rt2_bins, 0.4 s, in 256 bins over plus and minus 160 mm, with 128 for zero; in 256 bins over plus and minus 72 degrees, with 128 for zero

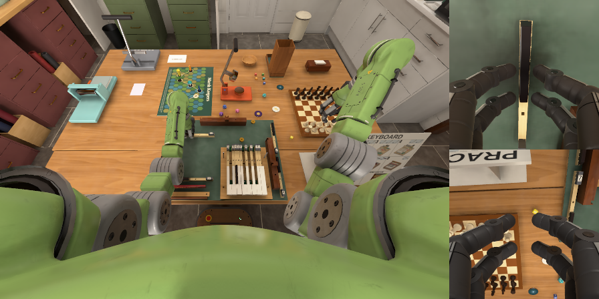R 504 -441 1063, 0 0 -100, 1 100 0, 17, tips 18 -17 146, 18 17 147, -18 16 147, -18 -16 147. L 573 201 833, 0 0 -100, 100 0 0, 17, tips 19 17 146, 18 -17 147, -18 -17 147, -18 17 147. Base. Head 0 63. Camera 97 -1 1564, 45 0 -89, 0 -100 0

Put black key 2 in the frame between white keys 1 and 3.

0 128 128 128 128 128 128 220 128 128 128 128 128 128 128 128 128 128 128 128 128 128 128 128 128 128 246 128 122 128 128 135 128 128 134 128 128 122 128 128 128 128 128 128
